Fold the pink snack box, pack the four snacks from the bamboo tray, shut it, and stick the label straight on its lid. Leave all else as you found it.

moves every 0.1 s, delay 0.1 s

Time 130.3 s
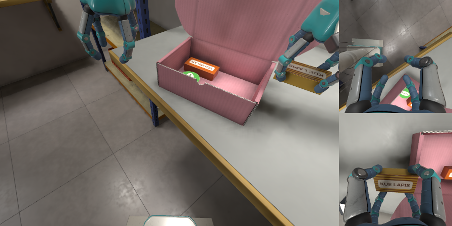C551 R564547318511599504484497599070t500455623i542500623m500539623r462500623e622480278 L471543328479598499428485568054t500534623i534500623m500467623r466500623e418467302 E501551

R455500542501498500500i484499497m501486497r512499498
R466516535i484499497m501486497r512499498
R479536524500499500500i484499497m501486497r512499497
R492547512i484499497m501486497r512499497
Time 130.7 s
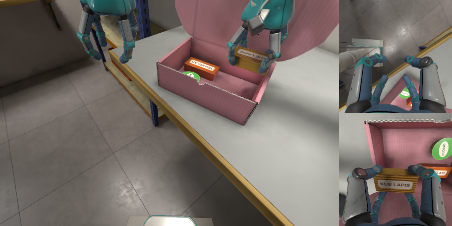C551 R547552335511599505482497598070t500455623i542500623m500539623r462500623e602484290 L471543328479598499428485568054t500534623i534500623m500467623r466500623e418467302 E501551

R499548504i484499497m502486497r512499497e485522498
R502537500i484499497m502486497r512499498
R501524499i484499497m502486497r512499498
R501511499i484499497m502486497r512499498
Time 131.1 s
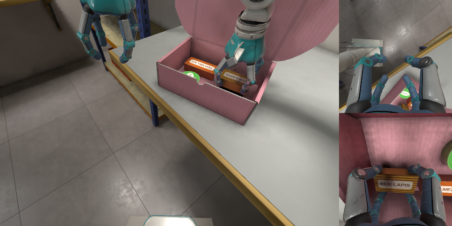C551 R546570337511599505481498598070t500455623i542500623m500539623r462500623e593493290 L471543328479598499428485568054t500534623i534500623m500467623r466500623e418467302 E501551

Ri484499497m502486497r512499497
Ri484499497m502486497r512499497
Ri484499497m502486497r512499497
R500500499t500505500i488499498m501490498r509499498
Rt500502500i496500500m500496500r503500500
Rt500499500i501500500m500501500r499500500
Rt500498500i502500500m500502500r498500500
Rt500497500i503500500m500503500r497500500
Rt500496500i504500500m500504500r496500500
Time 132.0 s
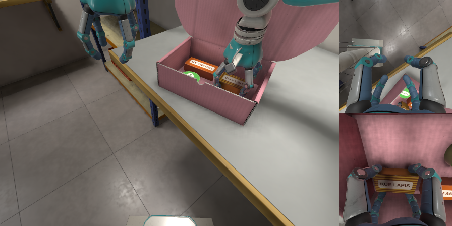C551 R546571337511599505481497598074t500454623i544500623m500541623r460500623e593495290 L471543328479598499428485568054t500534623i534500623m500467623r466500623e418467303 E501551

Rt500487500i512500500m500516500r483500500
Rt500484500i518500500m500521500r480500500
Rt500490500i513500500m500515500r484500500
Rt500497500i506500500
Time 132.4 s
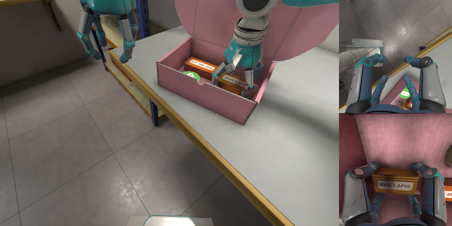C551 R546572337511599505481497598097t500443623i554500623m500553624r448500624e593495290 L471543328479598499428485568054t500534623i534500623m500467623r466500623e418467302 E501551

Ri502500500
Ri499500500
Rt500501500i499500500
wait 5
R500497499
R500493499
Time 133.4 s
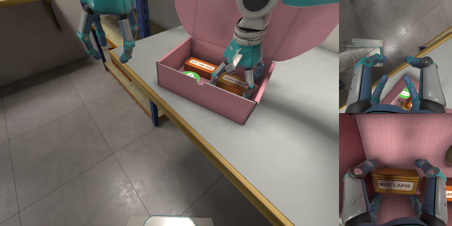C551 R546572337511599505481497598107t500440623i559500623m500560623r440500623e593495290 L471543328479598499428485568054t500534623i534500623m500467623r466500623e418467302 E501551

R500484499
R500464500
R503446498
R512448488500498500500
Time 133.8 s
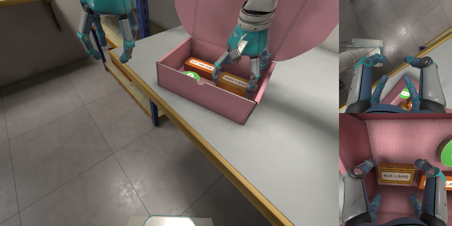C551 R546561337511599505481497598107t500440623i559500623m500560623r440500623e595491290 L471543328479598499428485568054t500534623i534500623m500467623r466500623e418467302 E501551

R523462475499497500500
R535479464498495500500
R543492457498494500500e549486473
R546497454498494500500
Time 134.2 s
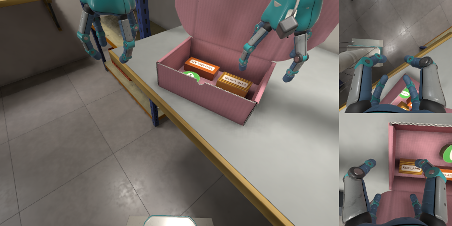C551 R558548326510599505476498597107t500440623i559500623m500560623r440500623e610482286 L471543328479598499428485568054t500534623i534500623m500467623r466500623e418467302 E501551

R547498455498494501500
R550498459498494501500
R554498465498494500500
R557498473498495500500
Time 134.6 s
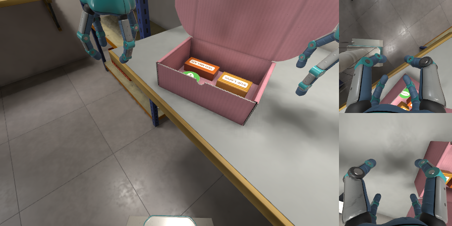C551 R579547308509600504467500594107t500440623i559500623m500560623r440500623e630476270 L471543328479598499428485568054t500534623i534500623m500467623r466500623e418467303 E501551

R560498479498495500500
R562499484498495500500
R563499487498495500500
R563499487498495500500
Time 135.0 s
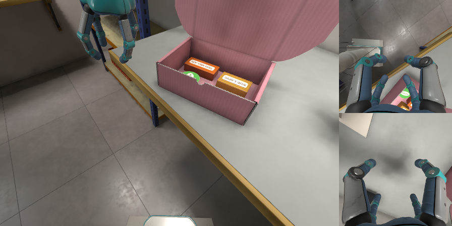C551 R605548299509600501460502592107t500440623i559500623m500560623r440500623e643467250 L471543328479598499428485568054t500534623i534500623m500467623r466500623e418467303 E501551

R563498487499496500500
R563499484499496500500
R562501481499495500500
R560503477499495500500
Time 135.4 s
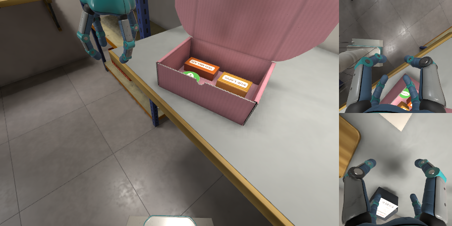C551 R632548293509600500454504589107t500440623i559500623m500560623r440500623e647458236 L471543328479598499428485568054t500534623i534500623m500467623r466500623e418467303 E501551

R558504474499496500500
R556505469499496500500
R554506466499496500500
R553507463499496500500
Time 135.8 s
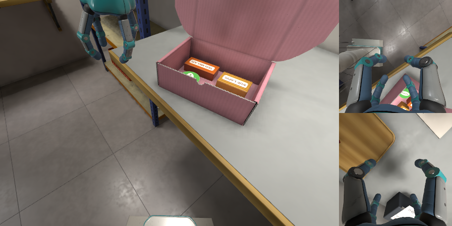C551 R656550281508600499449505586107t500440623i559500623m500560623r440500623e647452226 L471543328479598499428485568054t500534623i534500623m500467623r466500623e418467303 E501551

R552508462499497500500
R551508462499497500500
R551508461499496500500
R551508461499496500500
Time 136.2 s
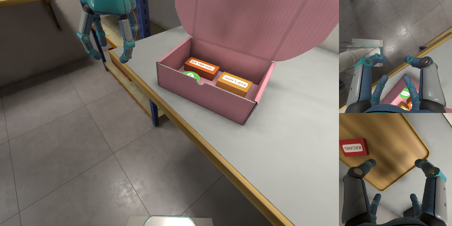C551 R679554265508600498445506583107t500440623i559500623m500560623r440500623e647450222 L471543328479598499428485568054t500534623i534500623m500467623r466500623e418467303 E501551

R551508462499496500500
R551508462499496500500
R547507464499497500500e503527504
R529503477e502519504
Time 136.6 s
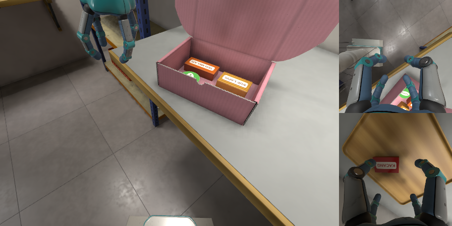C551 R701558249508600497441507580107t500440623i559500623m500560623r440500623e648457222 L471543328479598499428485568054t500534623i534500623m500467623r466500623e418467303 E501551

R511500493500499499500e500506504
Re500501500
hold
hold
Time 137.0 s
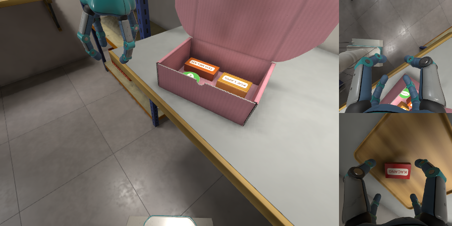C551 R706559245508600497440508579107t500440623i559500623m500560623r440500623e649462223 L471543328479598499428485568054t500534623i534500623m500467623r466500623e418467302 E501551

hold
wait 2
R499518498t500508500i492500500m500492500r508500500
R498535497t500512500i488500500m500488500r512500500
R498534498i488500500m500488500
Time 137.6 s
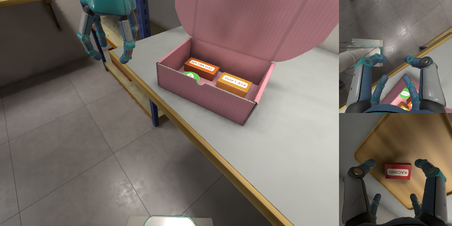C551 R706562245508600497440508580105t500441623i558500623m500559623r441500623e649464223 L471543328479598499428485568054t500534623i534500623m500467623r466500623e418467303 E501551

R500520499t500507500i488500500m500488500r511500500
R500508499t500504500i488500500m500488500r512500500
R500502499t500504500i488500500m500488500r512500500
Rt500505500i488500500m500488500r512500500
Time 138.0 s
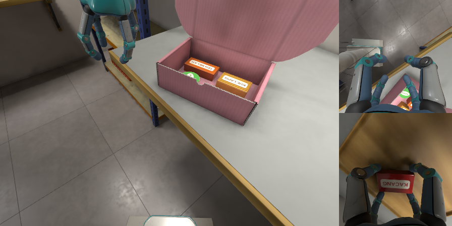C551 R705572245508600497440508580079t500453623i544500623m500545623r455500623e649474225 L471543328479598499428485568054t500534623i534500623m500467623r466500623e418467303 E501551

Rt500507500i501500500m500501500
Rt500511500r498500500
Rt500503500i493500499m500493499r505500499
Rt500505499i484500497m500484497r512500497
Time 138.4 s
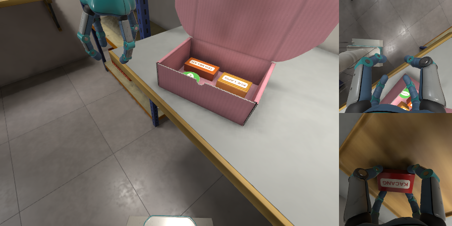C551 R705572245508600497440508580072t500457624i542500624m500542624r461500624e649474225 L471543328479598499428485568054t500534623i534500623m500467623r466500623e418467303 E501551

Rt500508498i481500496m500478495r519500495
Rt500510498i484500496m500481495r518501495
Rm500482496r516501496
Rm500483496r515501496
Rr515501496
Rr515501496
hold
R500496499
R500482499
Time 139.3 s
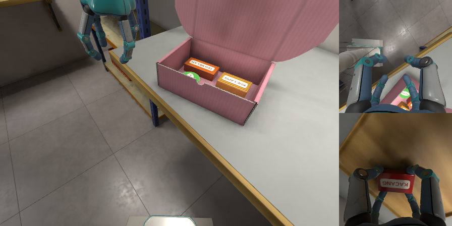C551 R705573245508600497440508580068t500458623i539500623m500539623r463500623e648474225 L471543328479598499428485568054t500534623i534500623m500467623r466500623e418467303 E501551

R499465501r515501496
R493451506i484501496r515501496
R483449512500501501500i484501496m499483496r515501496
R468464523500502501500i484501496m499484496r515501496
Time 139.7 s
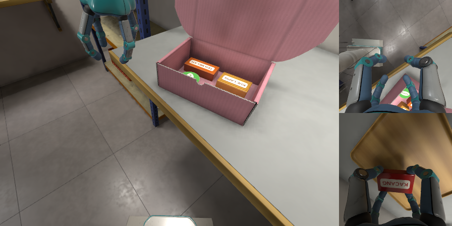C551 R703557247508600497440508580068t500458623i539500623m500539623r463500623e649461222 L471543328479598499428485568054t500534623i534500623m500467623r466500623e418467303 E501551

R455483533500503500500i484501496m499484496r515502496
R449494538500503500500i484501496m499484496r515502496
R449496538500503500500i484501496m499483496r515502496
R448496538500504501500i484501496m499483496r515502496
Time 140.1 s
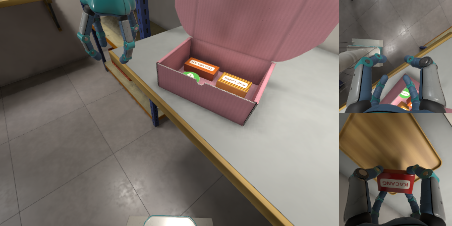C551 R684550260508600496443508582068t500458623i539500623m500539623r463500623e647448220 L471543328479598499428485568054t500534623i534500623m500467623r466500623e418467303 E501551

R448496538500504501500i484501496m499483496r515502496
R449496538500504500500i484502497m499483497r515502497
R448496538501504500500i484502497m499484497r515502497
R447496536501504500500i484502496m499483496r515502496
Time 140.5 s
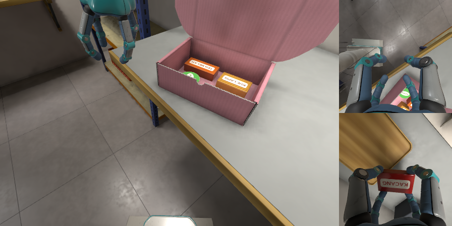C551 R662549277508600495447508585068t500458623i539500623m500539623r463500623e647449223 L471543328479598499428485568054t500534623i534500623m500467623r466500623e418467303 E501551

R445497532500504501500i484502497m499483496r516502496
R443498528500504501500i484502497m499483496r516502496e499515525
R442498525500504500500i484502497m498483496r515502496e498515526
R440497521500505500500i484502496m498483496r515502496
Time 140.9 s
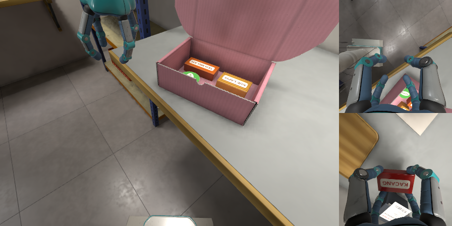C551 R638548291507600496452507587068t500458623i539500623m500539623r463500623e647455231 L471543328479598499428485568054t500534623i534500623m500467623r466500623e418467303 E501551

R438498516500505500500i484502496m498483496r515503496
R438499514500505500500i484502496m498483496r515503496
R437499512500505500500i484502497m498483496r515503496
R437499511500505501500i484502497m498483496r516503496
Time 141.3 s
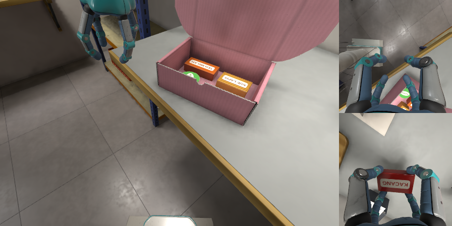C551 R612548298507600495458508591068t500458623i539500623m500539623r463500623e645464243 L471543328479598499428485568054t500534623i534500623m500467623r466500623e418467303 E501551

R437498512500505501500i485502497m498483496r516503496
R438498514500505500500i484502497m498483496r516503496e476521543
R438498516500505500500i484502497m498482496r516503496
R439498520500506500500i484502497m498482496r516503496
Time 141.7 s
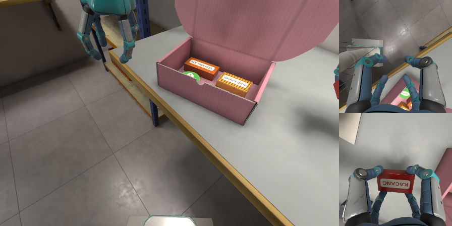C551 R585547304507600494465508593068t500458623i539500623m500539623r463500623e637474260 L471543328479598499428485568054t500534623i534500623m500467623r466500623e418467303 E501551

R441498523500506500500i484502497m498483496r516503496
R442497525501506500500i484502497m498483496r516503496
R443497527501506500500i485503497m498483496r516503496
R443497529500506500500i485503497m498482496r516503496
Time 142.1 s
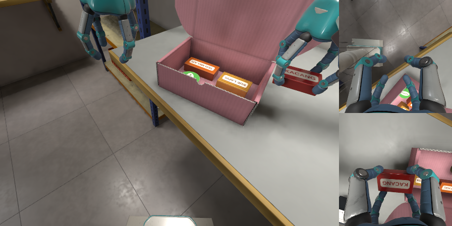C551 R559547314506600494474508596068t500458623i539500623m500539623r463500623e620482279 L471543328479598499428485568054t500534623i534500623m500467623r466500623e418467302 E501551

R446501528500506500500i485503497m498482496r516503496
R458519518501505500500i485503497m498482496r516503496
R474540507i485503497m498483496r516503496e470520506
R489550501i485503497m498483496r516503496
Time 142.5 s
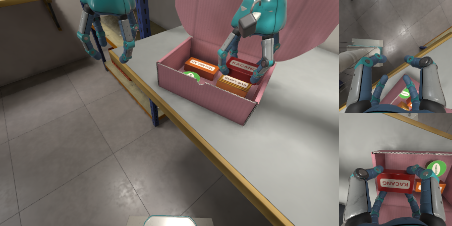C551 R539552324506600493481508598068t500458623i540500623m500539623r463500623e599487290 L471543328479598499428485568054t500534623i534500623m500467623r466500623e418467302 E501551

R497547499i485503497m498482496r516503496
R499536498i485503497m498482496r516503496
R500523498i485503497m498482496r516503496
R500510499i485503497m498484496r516503496
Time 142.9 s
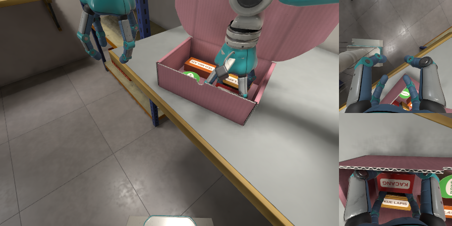C551 R537571324506600493481508598068t500458623i540500623m500539623r463500623e592497289 L471543328479598499428485568054t500534623i534500623m500467623r466500623e418467302 E501551

R501503499i485503497m498483496r516503496
Rt500508498i485503497m498482496r515503496
Ri485503497m498483496r515503496
Rt500506499i489502498m498487498r511503498 L498499496
Rt500502500i496501499m499496499r504501499 L490498480
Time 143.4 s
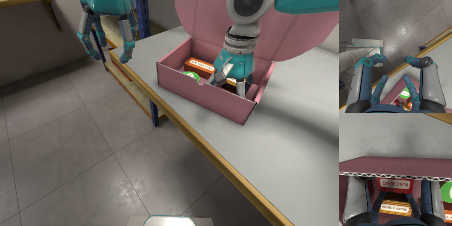C551 R537572324506600494481507598068t500458623i540500623m500539623r463500623e592498289 L471543328479598499428485568054t500534623i534500623m500467623r466500623e418467303 E501551

Rt500499500i501500500m500501500r499500500 L482498462
Rt500498500i502500500m500502500r498500500 L477499453
Rt500497500i503500500m500503500r497500500 L477499452
Rt500496500i504500500m500504500r496500500 L477498452
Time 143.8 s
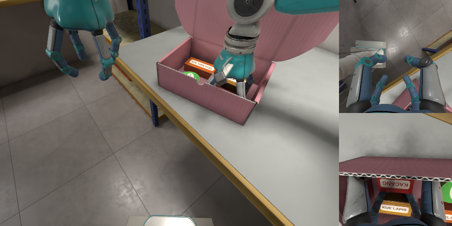C551 R537572325506600494481507598072t500456623i542500623m500541623r461500623e592498289 L463543312479598500428485568054t500534623i534500623m500467623r466500623e409466301 E501551

R501498499t500495500i506500500m500507500r491500500 L479498455e476496491
R500493499i506500500m500507500r490500500 L487498471e487496495
R500484500t500500501i503500500m500504500r493500500 L496499489
R500466500m500501500r498500500
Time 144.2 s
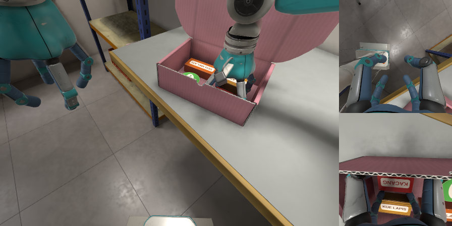C551 R537571324506600494481507598083t500451623i547500623m500547623r453500623e592498289 L456543297479598500428485568054t500534623i534500623m500467623r466500623e400464297 E501551

R500446499t500502500
R501439492e515469506
R503440485e517468504
R504444477
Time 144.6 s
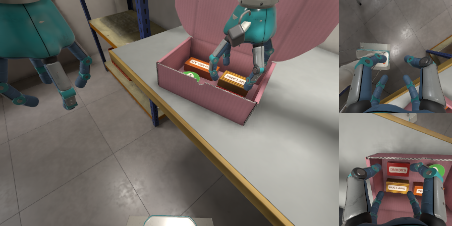C551 R538549322506600494481507598082t500453623i548500623m500548623r452500623e597489291 L456543297479598499428485568054t500534623i534500623m500467623r466500623e400464297 E501551

R505447469
R505448465499501500500
R506448465
R506448466
